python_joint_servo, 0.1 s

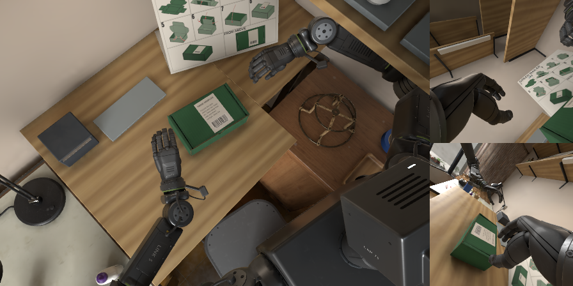R joints 64 63 -62 102 124 -58 -57, 492 -173 176, 7 35 -93, 14 92 36, 36, tips 13 15 105, 18 64 106, 3 64 105, -10 64 102, -23 65 92. L joints 25 67 -60 136 -57 -45 107, 475 147 170, 82 -32 -47, -44 17 -88, 30, tips 12 -18 104, 17 -61 105, 3 -60 105, -11 -61 102, -24 -63 92. Torso joints 799. Base. Camera 217 225 943, 22 -21 -95, -55 -84 6
right.servo_j([1.120, 1.093, -1.088, 1.773, 2.172, -1.005, -0.995])
right.gripper.move(0.036)
right.move_thumb(0.013, 0.015, 0.105)
right.move_index(0.018, 0.064, 0.106)
right.move_middle(0.003, 0.064, 0.105)
right.move_ring(-0.010, 0.064, 0.102)
right.move_little(-0.023, 0.065, 0.092)
left.servo_j([0.445, 1.166, -1.052, 2.369, -0.988, -0.788, 1.875])
left.gripper.move(0.030)
left.move_thumb(0.012, -0.018, 0.104)
left.move_index(0.017, -0.061, 0.105)
left.move_middle(0.003, -0.060, 0.105)
left.move_ring(-0.011, -0.061, 0.102)
left.move_little(-0.024, -0.063, 0.092)
torso.move(0.799)
base.move(0.000, 0.000, 0.000)

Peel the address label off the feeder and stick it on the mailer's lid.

right.servo_j([1.100, 1.109, -1.071, 1.766, 2.211, -1.013, -1.023])
right.gripper.move(0.037)
right.move_thumb(0.013, 0.015, 0.104)
right.move_index(0.018, 0.064, 0.105)
right.move_ring(-0.010, 0.063, 0.102)
right.move_little(-0.023, 0.066, 0.092)
left.servo_j([0.446, 1.164, -1.052, 2.366, -0.987, -0.788, 1.875])
left.gripper.move(0.031)
left.move_middle(0.003, -0.061, 0.106)
left.move_little(-0.023, -0.063, 0.092)
